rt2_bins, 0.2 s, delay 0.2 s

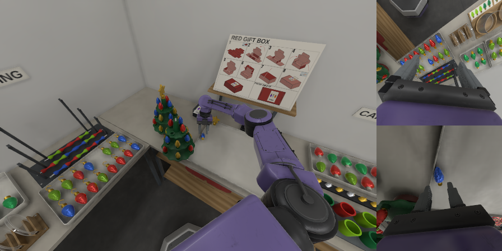R 570 -391 70, -22 13 -97, -53 -85 0, 40. L 475 400 424, 0 0 -100, 21 98 0, 94. Base. Head -28 46. Camera 122 -38 711, 61 -33 -72, -47 -88 0

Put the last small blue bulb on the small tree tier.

0 128 128 128 128 128 128 147 128 128 128 128 128 128 0 128 128 128 128 128
